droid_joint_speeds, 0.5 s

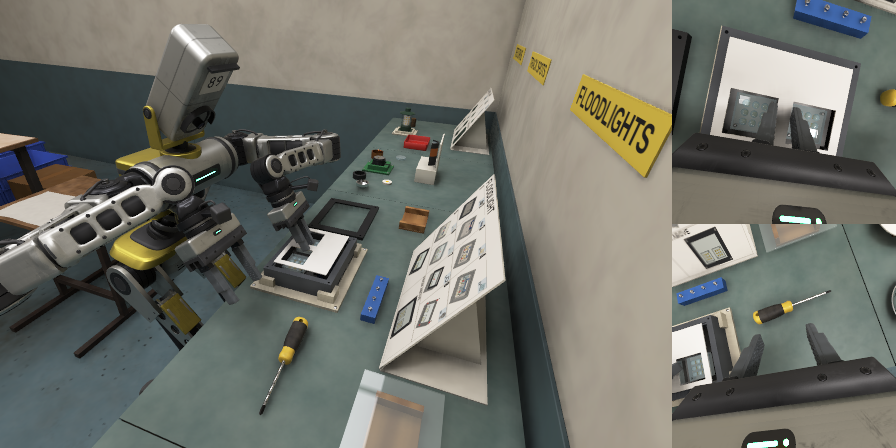R joints 97 72 -70 127 -101 90 54, 435 -280 145, 58 0 -82, 0 -100 0, 60. L joints 97 12 -84 109 -109 100 98, 423 -12 74, 48 4 -88, 8 -100 0, 20. Torso joints 237. Base. Camera 769 -668 566, -33 80 -50, 92 40 4

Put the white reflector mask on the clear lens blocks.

[0.00, 0.00, 0.00, 0.00, 0.00, 0.00, 0.00, 0.46, -0.05, 0.01, -0.05, 0.03, -0.07, -0.04, 0.04, 0.88, 0.000, 0.000, 0.000, 0.000]
